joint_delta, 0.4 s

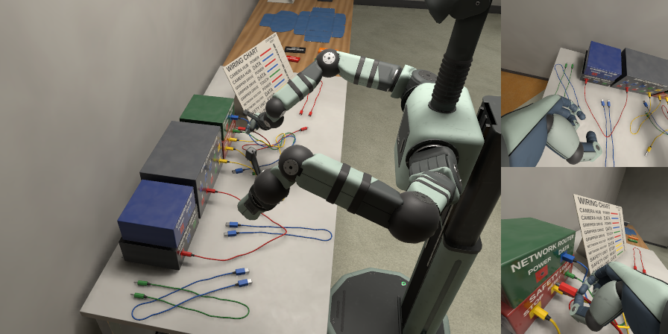R joints 101 14 46 72 71 25 75, 644 -269 919, 61 1 -79, 1 -100 0, 0, tips 15 26 91, 16 40 91, 5 37 53, -9 35 47. L joints 149 63 45 90 68 -42 0, 478 316 1151, -11 -84 -53, -64 -35 69, 15, tips 14 -20 90, 14 -58 92, 5 -36 62, -8 -34 55. Torso joints 762. Base. Camera 330 1032 1867, 17 -74 -65, -98 -22 -1

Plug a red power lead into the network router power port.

R483477489430476475464499t500510495i502490492m500500500r500500500 L501500500501500500500501t500500500i500500500m500500500r500501500 B500500500
